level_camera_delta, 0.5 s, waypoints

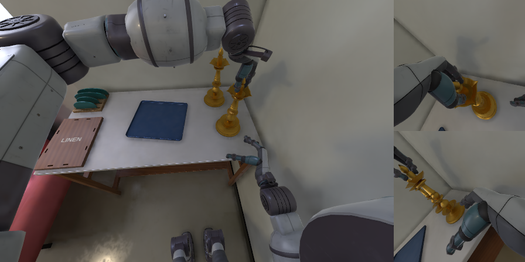R 201 560 290, -66 35 66, 73 8 68, 119, tips 21 -14 152, 30 130 154, 6 130 155. L 186 349 477, -1 100 -1, -63 -1 -77, 33, tips 23 -32 153, 34 -84 155, 9 -87 154. Camera 649, 0 82 57, 100 0 0

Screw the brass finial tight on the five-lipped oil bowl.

R500500499t500500500i500500500m500500500 L506499499501383501500t499501501i500500500m500502501
